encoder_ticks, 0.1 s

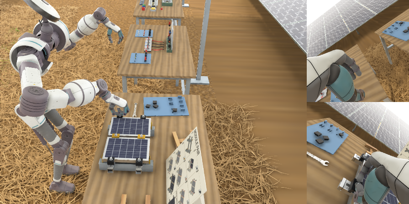R joints 118 71 -118 133 39 -61 81, 577 -271 116, 1 1 -100, 100 -3 1, 0, tips 22 43 133, 27 70 136, 9 55 85. L joints 4 56 49 133 69 -97 14, 445 524 290, 0 1 -100, -100 0 0, 40, tips 21 -28 153, 33 -89 155, 9 -88 155. Torso joints 504. Base. Camera 807 -1739 1232, -1 83 -56, 100 3 2
3388,2851,704,3560,2492,1351,2966,0,22,43,133,27,70,136,9,55,85,2092,2683,2603,3558,2834,948,2211,40,21,-28,153,33,-89,155,9,-88,155,504,0,0,2048

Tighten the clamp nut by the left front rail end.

3371,2822,718,3569,2476,1243,3102,0,27,56,127,30,58,129,9,54,85,2092,2684,2603,3559,2834,948,2212,40,21,-28,153,33,-89,155,9,-88,155,504,0,0,2048
